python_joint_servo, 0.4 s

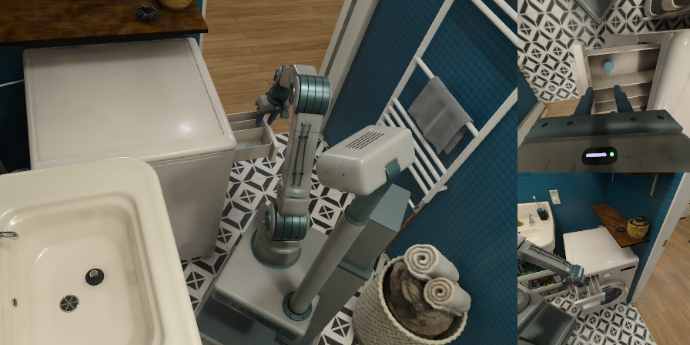R joints 59 19 -3 112 14 47 -27, 307 -387 852, 16 3 -99, 69 71 14, 38. Torso joints 375. Camera 20 724 2016, 14 -60 -79, -89 -43 17
arm.servo_j([1.038, 0.325, -0.058, 1.961, 0.245, 0.826, -0.474])
arm.gripper.move(0.038)
torso.move(0.375)

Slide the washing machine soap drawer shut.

arm.servo_j([1.229, 0.495, -0.042, 1.730, 0.378, 1.109, -0.687])
arm.gripper.move(0.032)
